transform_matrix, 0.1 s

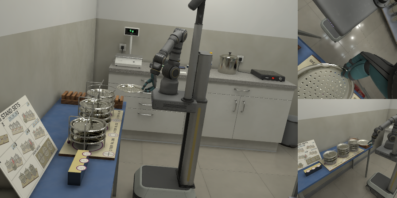R 245 267 1026, 78 14 -61, -62 9 -78, 0, tips 13 33 105, 19 43 105, 4 46 105. Base. Camera 291 2095 1511, -4 -96 -29, -99 2 10
matrix: 0.056 -0.625 0.779 0.245 -0.986 0.088 0.141 0.267 -0.157 -0.776 -0.611 1.026; gripper: 0.000; thumb: 0.013 0.033 0.105; index: 0.019 0.043 0.105; middle: 0.004 0.046 0.105
base: 0.000 0.000 0.000

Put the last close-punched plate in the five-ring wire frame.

matrix: 0.056 -0.623 0.780 0.306 -0.985 0.094 0.146 0.267 -0.165 -0.776 -0.608 1.026; thumb: 0.015 0.052 0.097; index: 0.016 0.032 0.101; middle: 0.004 0.040 0.102
